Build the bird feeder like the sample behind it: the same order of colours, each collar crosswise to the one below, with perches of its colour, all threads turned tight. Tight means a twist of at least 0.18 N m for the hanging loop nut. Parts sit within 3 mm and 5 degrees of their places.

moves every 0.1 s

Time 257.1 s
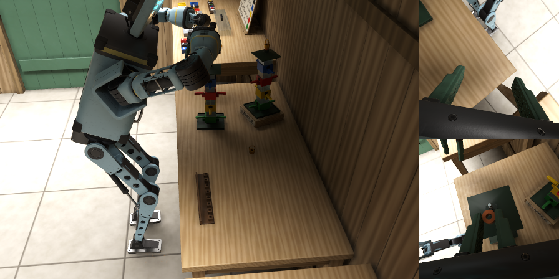C538 R495712667504575567600500495019e483671554 L471758750469590470431500572072e415710792

R481501520500495500500
R489500510
hold
hold
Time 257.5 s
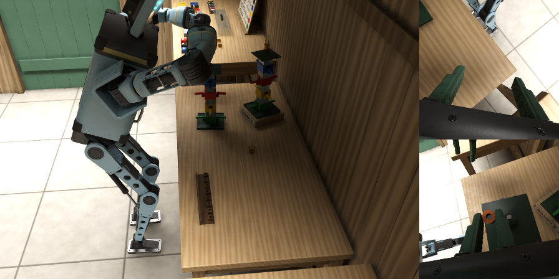C538 R490712672501575567600500499019e484669559 L471758750469590470431500572072e415710792

hold
R508502500
R515504501
R518505501
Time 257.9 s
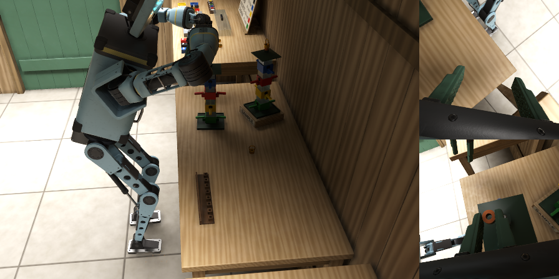C538 R493713672501575567600500499019e485671559 L471758750469590470431500572072e415710792

R517506500
R510506500
R504507500
R501507500
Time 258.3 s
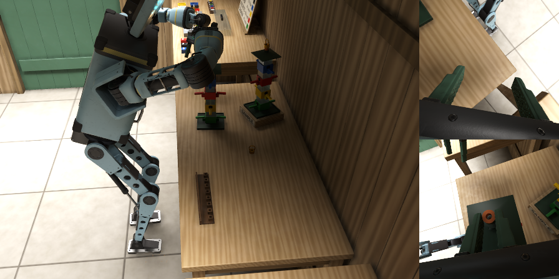C538 R498716672501575567600500499019e487674559 L471758750469590470431500572072e415710792

R500507500e500500500
R500506500e499498499
R500506500
R500504500
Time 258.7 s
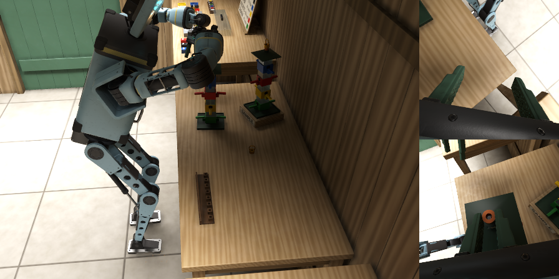C538 R498719672501575567600500499019e487674559 L471758750469590470431500572072e415710792

hold
hold
hold
R500504500
R500508500
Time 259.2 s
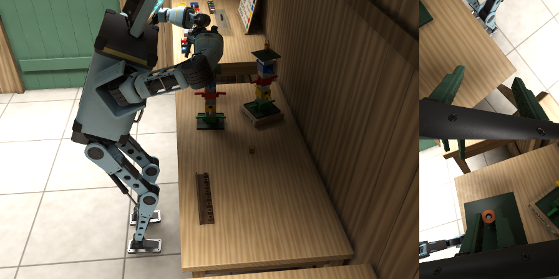C538 R498720672501575567600500499019e487675559 L471758750469590470431500572072e415710792

R500511500
R500510500
R500506499
hold
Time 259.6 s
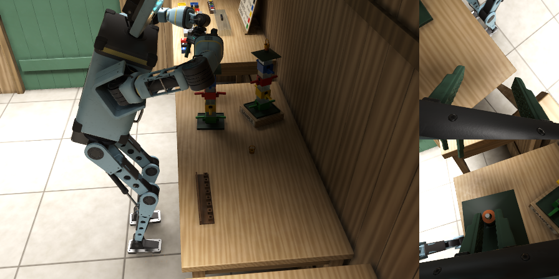C538 R498722672501574568600499499019e487676559 L471758750469590470431500572072e415709792

hold
hold
R501505501
R502504502
R502504503
